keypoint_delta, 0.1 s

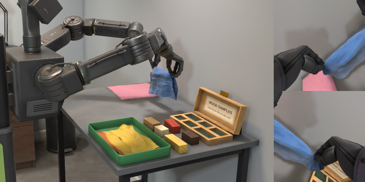R 174 432 1703, 3 100 1, 90 -3 44, 0, tips 13 29 104, 18 39 105, 4 37 105, -11 38 102, -24 40 91. L 94 432 1869, 3 100 1, -90 3 -43, 0, tips 14 -29 104, 18 -40 105, 4 -39 101, -10 -38 102, -24 -86 87. Base. Camera 1412, 0 29 96, 100 -2 0

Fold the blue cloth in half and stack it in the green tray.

R500493500495500498504499502t504533482i497481489m501491494r500501500l500500500 L500492500496500498504499502t504465481i496520489m500500500r500500500l500500500
